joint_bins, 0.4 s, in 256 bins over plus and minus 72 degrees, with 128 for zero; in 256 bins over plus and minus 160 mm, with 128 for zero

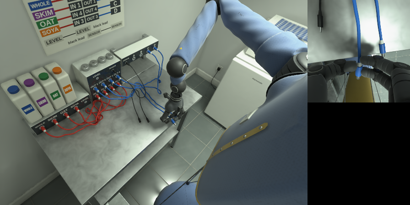R joints 93 42 -121 138 -65 -15 -69, 429 -180 49, -8 4 -100, -35 -94 -1, 6, tips 0 -14 157, 15 12 158, -15 16 159. Torso joints 799. Base. Camera 244 391 898, 31 -55 -77, -80 -59 10

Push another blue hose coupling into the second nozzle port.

137 150 134 122 133 151 155 0 128 128 128 128 128 128 128 128 128 130 128 128 128
